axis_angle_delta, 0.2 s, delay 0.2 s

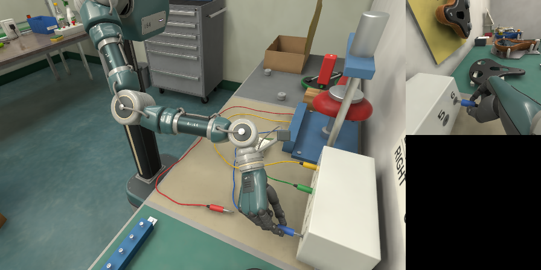R 724 -362 60, 66 0 -75, 1 -100 0, 2, tips 14 35 125, 15 60 126, 7 44 64, -10 42 57, -22 42 51. Base. Camera 734 -684 554, -42 66 -62, 86 51 -4

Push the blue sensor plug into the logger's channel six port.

position: 1.1 0.3 0.2; rotation: 0.07 -0.64 0.76 0.1; gripper: 0.0; thumb: 0.6 3.0 -1.3; index: 0.6 -2.9 -1.4; middle: 0.0 0.0 -0.1; ring: 0.0 0.1 -0.1; little: 0.1 0.0 -0.1
base: 0.0 0.0 0.0
